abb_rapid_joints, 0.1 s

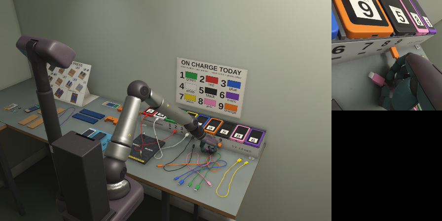R joints -6 46 -32 94 -6 17 46, 596 -224 819, -2 -2 -100, 61 -79 0, 6, tips 17 32 107, 18 62 108, 7 44 74, -10 40 66, -21 39 59. Torso joints 594. Base. Camera -618 -636 1802, 76 43 -49, 49 -87 0
MoveAbsJ [-6.1,45.7,-32.3,93.6,-6.5,16.7,45.8], vmax, fine, tool0;
g_MoveTo 5.8;
Set_thumb [17.2,32.3,106.6];
Set_index [17.8,62.3,108.0];
Set_middle [6.6,43.8,74.3];
Set_ring [-9.9,39.8,65.6];
Set_little [-21.5,39.2,59.1];
Set_torso [594.3];
Set_base [0.0,0.0,0.0];

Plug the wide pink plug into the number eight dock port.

MoveAbsJ [-6.2,45.8,-32.3,93.7,-6.5,16.6,45.9], vmax, fine, tool0;
g_MoveTo 1.2;
Set_thumb [17.2,36.3,106.6];
Set_index [17.8,57.3,108.0];
Set_middle [6.5,43.5,73.9];
Set_little [-21.3,39.3,58.9];
